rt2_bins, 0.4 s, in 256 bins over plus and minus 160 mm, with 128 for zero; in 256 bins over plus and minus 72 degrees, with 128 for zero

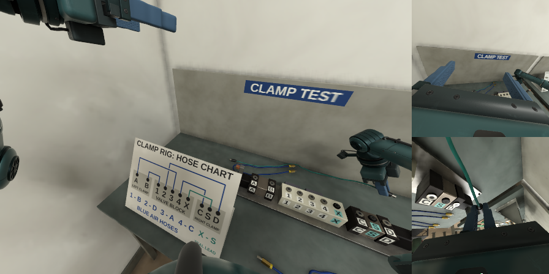R 344 -658 146, -38 -48 -79, 57 -79 21, 13. L 441 66 602, 67 -72 -18, -74 -68 -3, 110. Base. Camera 117 -8 580, 81 -7 -58, -9 -100 0

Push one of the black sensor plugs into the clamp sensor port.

0 116 139 136 104 87 106 254 128 128 128 128 128 128 0 128 128 128
